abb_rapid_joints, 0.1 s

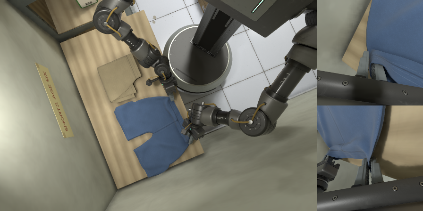R joints 56 20 -117 93 0 -33 -15, 456 4 28, 39 55 -74, -43 -61 -67, 7. L joints 67 10 -126 74 -47 -55 -49, 592 199 23, 63 28 -72, -25 -81 -53, 8. Torso joints 890. Base. Camera 597 12 1226, -6 -4 -100, -54 84 0
T_ROB_R: MoveAbsJ [56.3,20.1,-117.5,93.2,-0.3,-33.1,-14.9], vmax, fine, tool0;
T_ROB_R: g_MoveTo 6.7;
T_ROB_L: MoveAbsJ [67.3,10.0,-126.0,74.2,-46.9,-55.3,-49.2], vmax, fine, tool0;
T_ROB_L: g_MoveTo 8.1;
Set_torso [890.3];
Set_base [0.0,0.0,0.0];

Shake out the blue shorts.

T_ROB_R: g_MoveTo 14.7;
T_ROB_L: g_MoveTo 13.0;
Set_base [0.2,0.0,0.0];
